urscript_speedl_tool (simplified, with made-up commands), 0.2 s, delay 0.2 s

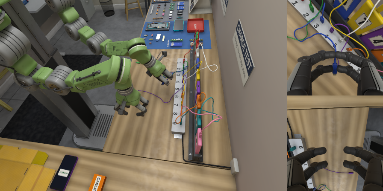R -128 600 385, 0 100 0, -98 0 18, 36, tips 18 -26 130, 18 26 130, -18 26 130, -18 -26 130. L 36 643 590, 49 87 2, 53 -28 -81, 0, tips 18 6 131, 18 -6 131, -18 -12 129, -18 11 130. Base. Camera 756, -11 78 61, 99 14 0

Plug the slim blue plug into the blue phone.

right: speedl(in_tool([-0.002, 0.000, 0.000, 0.00, 0.00, 0.00]), a=5)
right: rq_move(181)
right: set_thumb([0.000, 0.000, 0.000])
right: set_index([0.000, 0.000, 0.000])
right: set_middle([0.000, 0.000, 0.000])
right: set_ring([0.000, 0.000, 0.000])
left: speedl(in_tool([0.129, -0.005, -0.043, -0.40, 0.51, 0.94]), a=5)
left: rq_move(255)
left: set_thumb([0.000, 0.000, 0.000])
left: set_index([0.000, 0.000, 0.000])
left: set_middle([0.000, 0.000, 0.000])
left: set_ring([0.000, 0.000, 0.000])
set_base([0.000, 0.000, 0.00])
